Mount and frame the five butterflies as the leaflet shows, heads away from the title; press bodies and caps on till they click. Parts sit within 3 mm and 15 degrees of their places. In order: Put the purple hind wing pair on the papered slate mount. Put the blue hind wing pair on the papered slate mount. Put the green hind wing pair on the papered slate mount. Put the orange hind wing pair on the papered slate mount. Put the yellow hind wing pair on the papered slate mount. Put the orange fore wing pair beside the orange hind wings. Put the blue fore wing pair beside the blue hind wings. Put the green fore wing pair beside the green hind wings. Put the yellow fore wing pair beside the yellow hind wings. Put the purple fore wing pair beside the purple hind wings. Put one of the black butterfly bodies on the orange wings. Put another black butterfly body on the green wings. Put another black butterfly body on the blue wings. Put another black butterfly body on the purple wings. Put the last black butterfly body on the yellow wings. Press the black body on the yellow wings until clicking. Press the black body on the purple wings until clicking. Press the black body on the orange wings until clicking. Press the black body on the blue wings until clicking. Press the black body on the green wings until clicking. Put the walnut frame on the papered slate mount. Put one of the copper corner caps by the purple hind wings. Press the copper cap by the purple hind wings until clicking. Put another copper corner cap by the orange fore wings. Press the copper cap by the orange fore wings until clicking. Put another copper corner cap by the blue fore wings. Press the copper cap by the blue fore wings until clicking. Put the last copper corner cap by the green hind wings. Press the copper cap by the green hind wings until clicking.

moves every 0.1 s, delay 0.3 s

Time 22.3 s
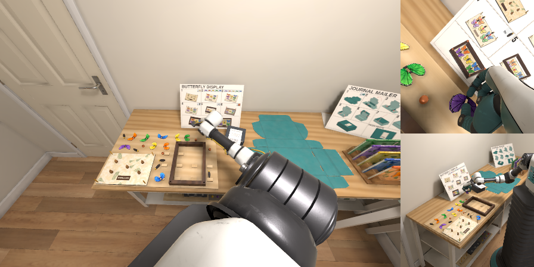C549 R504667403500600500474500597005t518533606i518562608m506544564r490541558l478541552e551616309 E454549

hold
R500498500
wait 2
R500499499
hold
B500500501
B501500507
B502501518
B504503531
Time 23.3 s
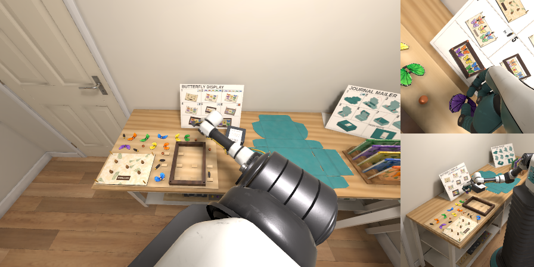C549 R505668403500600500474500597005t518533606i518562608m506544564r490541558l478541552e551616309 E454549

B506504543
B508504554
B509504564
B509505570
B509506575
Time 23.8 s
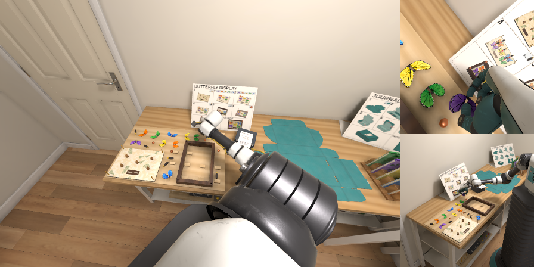C549 R504667403500600500474500597005t518533606i518562608m506544564r490541558l478541552e553616308 E454549

B510506577
B510506575
B510506573
Rt501504498r500501500l500501500 B509505567
R500498499 B508505560
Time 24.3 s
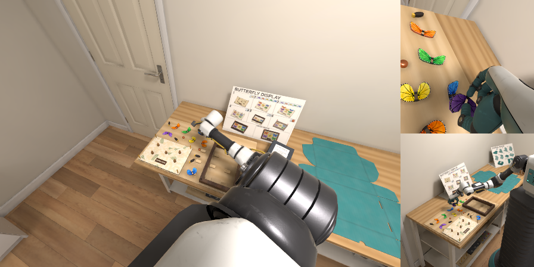C549 R504668403500600500474500597005t518533606i518562608m506544564r490541558l478541552e554616307 E454549

B506504550
B505503539
B503502526
B502501513
hold
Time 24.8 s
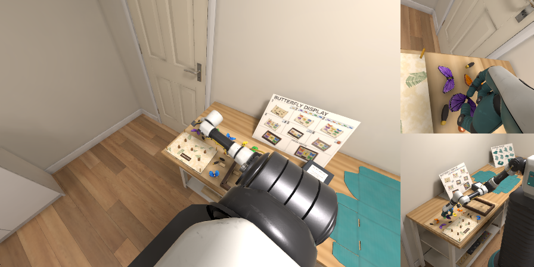C549 R505668403500600500474500597005t518533606i518562608m506544564r490542558l478542552e553616308 E454549

hold
hold
hold
hold
hold
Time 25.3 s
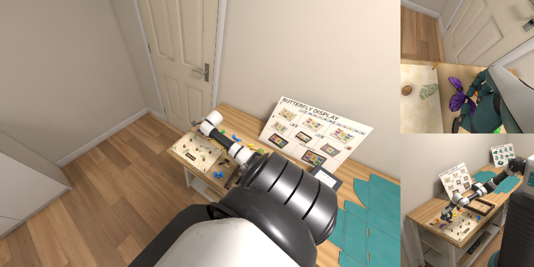C549 R505668403500600500474500597005t518533606i518562608m506544564r490542558l478542552e551616309 E454549

R492497496500505500500
R485495491499512500500
R475492485499519500500
R469491482500523499500
R467491479500526499500
R467491477499527500500
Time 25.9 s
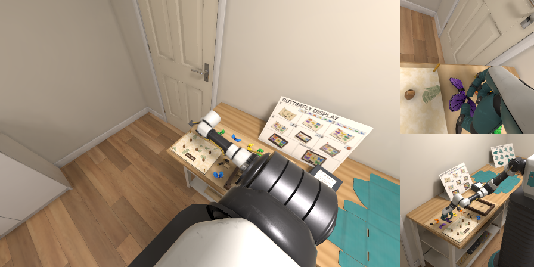C549 R502667401500600499482501598005t518533606i518562608m506544564r490542558l478542552e548618308 E454549

R468493476499527500500
R468496475499527500500
R469506473499527500500
R472515472499525500500
R479522476500520501500
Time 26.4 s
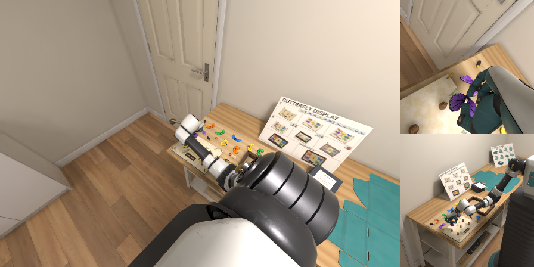C549 R486663391499600499526502596005t518533606i518562608m506544564r490542558l478542552e524626301 E454549

R487521483500513501500
R494514490500507500500
R498504496500502500500t499504498
hold
hold
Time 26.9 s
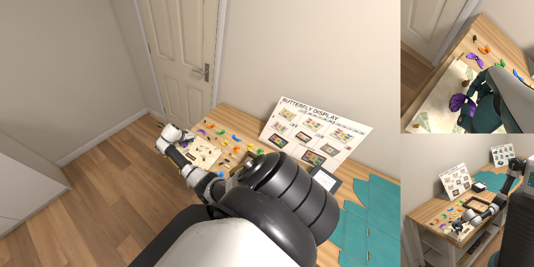C549 R475671380497600498561503579005t518533606i518562608m506544564r490542558l478542552e506627294 E454549

hold
R498500499501499500500
R496502499502498500500
R497503499
R499502499
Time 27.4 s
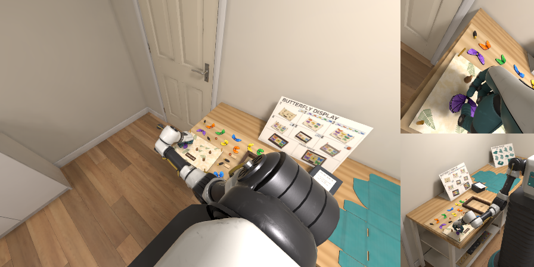C549 R474673379497600498562503578005t517533606i518562608m506544564r490542558l478542552e505627293 E454549

R499502499
R499503499
R500503499
R500503499
R500503499
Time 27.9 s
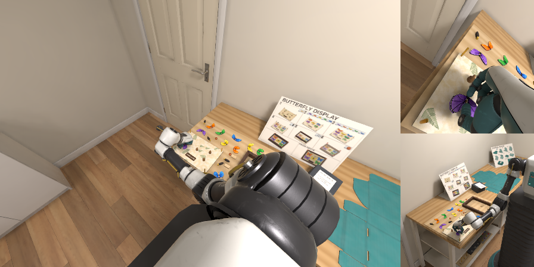C549 R473675379497600500561502579005t517533606i518562608m506544564r490542558l478542552e505627292 E454549

R500503499
hold
hold
hold
Rt500502499i500498499
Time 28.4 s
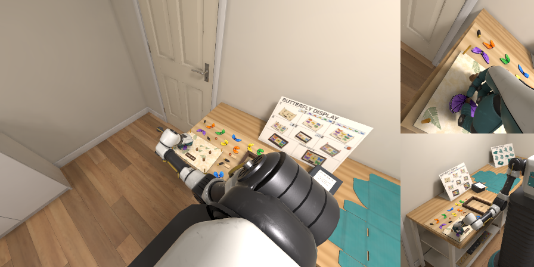C549 R473677379497600500561502579005t517533606i518562608m506544564r490542558l478542552e505627292 E454549

Rt499500500i500499500
Rt500498500i500502500
Rt500495502i499505500
Rt500491500i499509499m500500502r500500502l500500501
Rm500499506r500500503l501498503
Rm500500506r500499504l500499503
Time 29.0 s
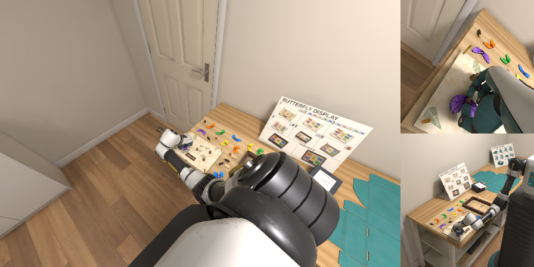C549 R473677379497600500561502579006t517532606i518563608m506544564r490542558l478542552e505627292 E454549

Ri500501500m500500506r500500504l501498504
Rm500500504r500500502
Rm500500503r500500502l501499503
Rm500500502r500500502
Rl500500502
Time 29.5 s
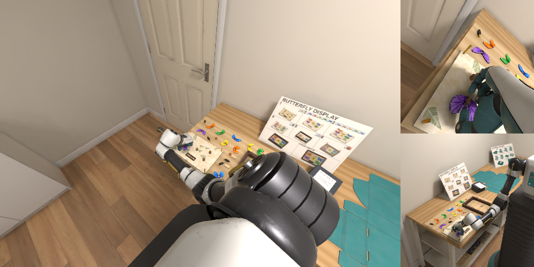C549 R473677379497600500561502579018t517524606i517571607m506544572r490541562l478540556e505627292 E454549

Rr500500502
Rr500499502
R500496499i500499500r500499501
R500494499
R500490499
R500487498
R500483499
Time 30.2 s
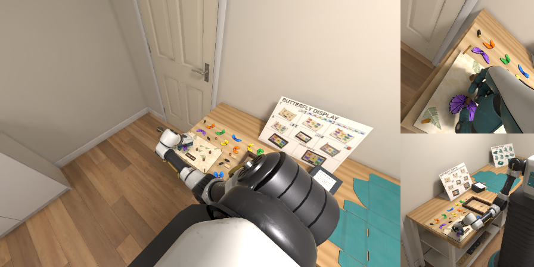C549 R473677379497600500561502579018t517524606i517570607m506544574r490541566l478539559e505627292 E454549

R500481498501499500500
R503484497504497504500
R509490493507495508500
R521495485510491512500
R532497477511489513500
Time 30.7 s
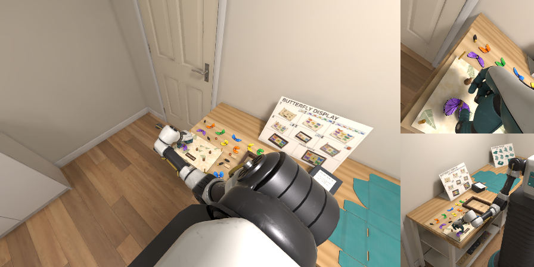C549 R473670379496600501560501580018t517524606i517570607m506544574r490540566l478539559e505627292 E454549

R538498469507488509500
R539498466504488504500
R537498465501488499500
R537499465499487496500
R535499465499487493500
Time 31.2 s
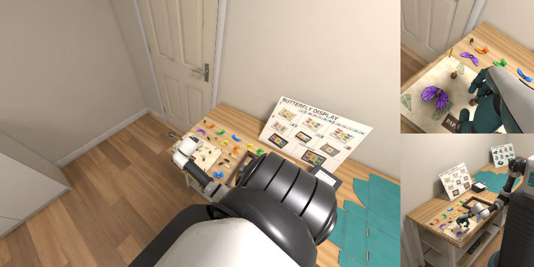C549 R485668369478597513546499589018t517524606i517570607m506544574r490540566l478539559e530633279 E454549

R534499464499486492500
R534499463498486491500
R534499463498485491500
R533499463497484491500
R531499464497484491500
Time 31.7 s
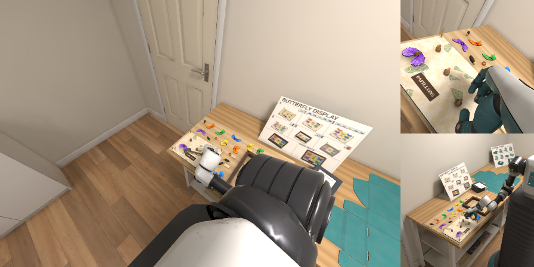C549 R505668351485599507523496597018t517524606i517570607m506544574r490540566l478539559e559627265 E454549

R525500469497487493500
R518500476498490495500
R509499487498494497500
hold
hold
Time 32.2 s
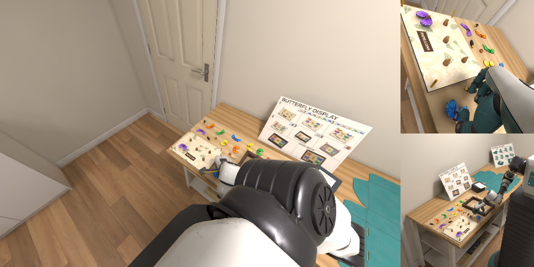C549 R521668333498600501497499600018t517524606i517570607m506544574r490540566l478539559e583609258 E454549

hold
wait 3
R498500500
hold
hold
hold
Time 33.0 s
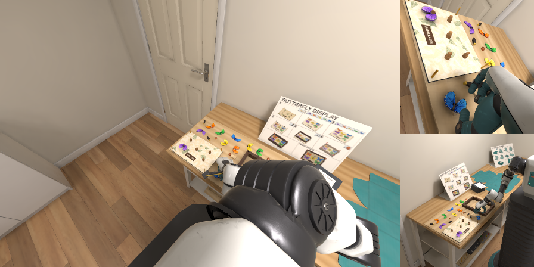C549 R523668331500600500494500600018t517524606i517570607m506544574r490540566l478539559e587604259 E454549

R498508500
R498517499501501499500
R498521499
R499518500
R499514500
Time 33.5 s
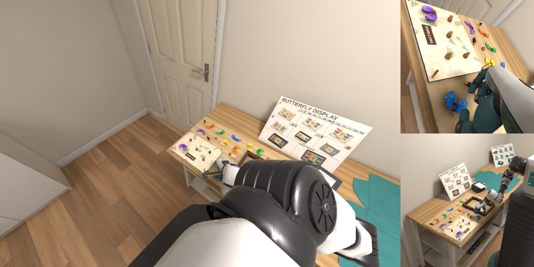C549 R522669331500600500494500600018t517524606i517570607m506544574r490540566l478539559e586606258 E454549

R499511500
R499508500
R498505500
hold
hold
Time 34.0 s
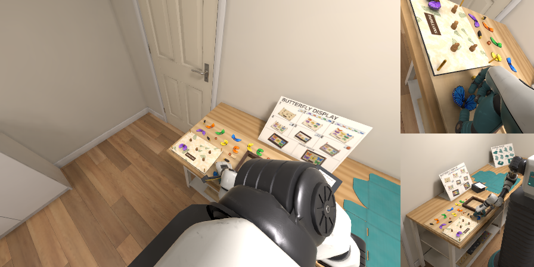C549 R523679331500600501495500600018t517524606i517570607m506544574r490540566l478539559e580611252 E454549

hold
Rt501505500i501495500
hold
R499499500i501495500
Ri500495500
Rt500501500i500495500
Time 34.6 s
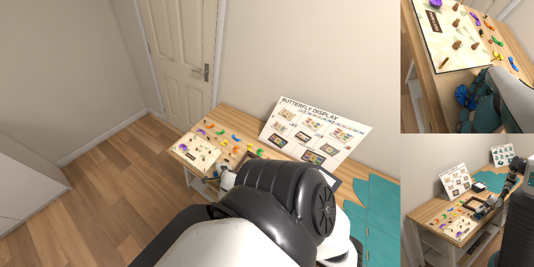C549 R522680331500600501495499600017t517525606i517569608m506544574r490540566l478539559e579612252 E454549

Rt500502500i500495500
Rt500503500i501495500
Rt500499500i501495500
Ri501495500
Ri501494500
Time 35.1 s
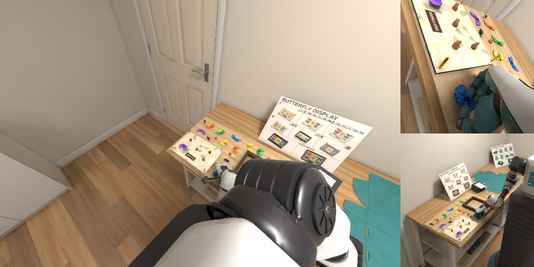C549 R522680331500600501495499600008t518529606i518561608m506543574r490540566l478539559e579612252 E454549

Ri500494499
Ri501494499
Ri501493498
Rt500503499i501496498
Rt500506497i501494496m500500497r500500497l501500498
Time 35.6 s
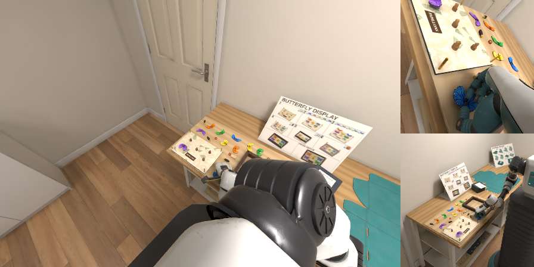C549 R522680331500600501494499600008t518527607i519558609m506543574r490540566l478539559e579612252 E454549

hold
Rt500505497m500500497r500500497l501500497
Ri501493496m500500497r500500497l501500497
hold
Rm500500497r500500497l500500498
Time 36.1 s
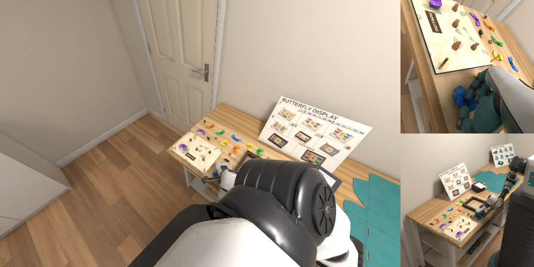C549 R522680331500600501494499600007t518529607i519559610m506544572r490540564l479539558e579612252 E454549

hold
Rm500500497r500501497l500501498
R499498501
R499494501
R499489500m500501498r500501499l500501499
R499486499
R498485499
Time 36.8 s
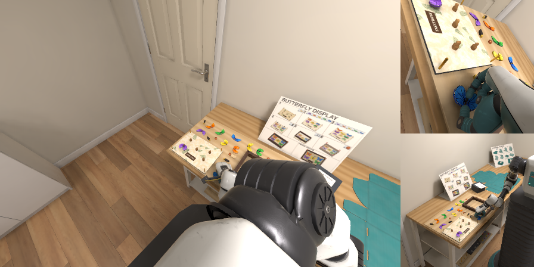C549 R522679331500600501495499600007t518530607i518559610m506544566r490541558l479540553e579611252 E454549

R498486500500499500500
R495484503500493498500
R491482506499487496500
R485480510498480495500
R480480512498476494500
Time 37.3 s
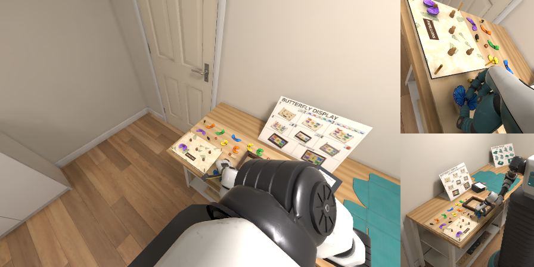C549 R522673331500600501493499600007t518530607i518559610m506545564r490542558l478541552e583609254 E454549

R477484514498474494500
R475488516497473495500
R475493518496473496500
R476495518496473496500
R477496519496473497500
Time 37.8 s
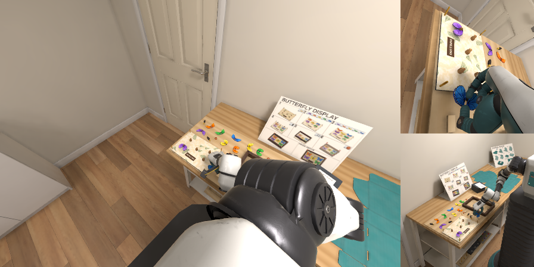C549 R514664337510600500456505590007t518530607i518559610m506545564r490542558l478541552e588604270 E454549

R478497519496473498500
R481498519495473498500
R484498519495473499500
R487497519496473500500
R490497518496473500500
